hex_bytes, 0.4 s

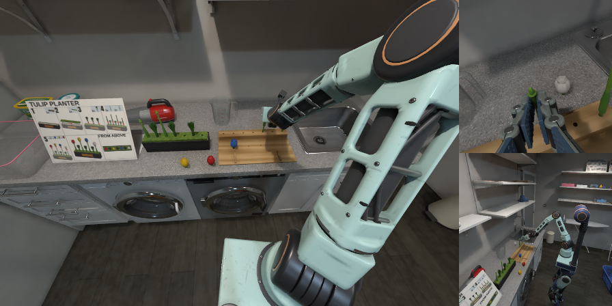R 189 477 658, 6 56 83, 100 0 -7, 7. Base. Camera 652, 0 77 64, 100 0 0

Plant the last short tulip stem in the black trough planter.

8A27FE78D800800800FFF800800800
